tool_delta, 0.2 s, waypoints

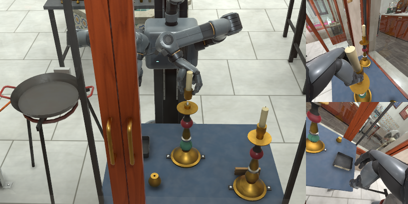R -106 1065 1480, 0 100 0, -34 0 -94, 47, tips 17 16 123, 27 80 125, 6 79 124, -13 40 67. L 120 925 1255, -7 88 -47, -99 0 15, 28, tips 17 -24 123, 26 -69 124, 6 -69 124, -14 -42 57. Base. Camera 1314, -2 61 79, 100 3 0

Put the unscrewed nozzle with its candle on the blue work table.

R500500500500500500493t500506499i500496499m500496499r500500499 L511493496494500511485t502480494i499511497m500509497r500501500 B500500500
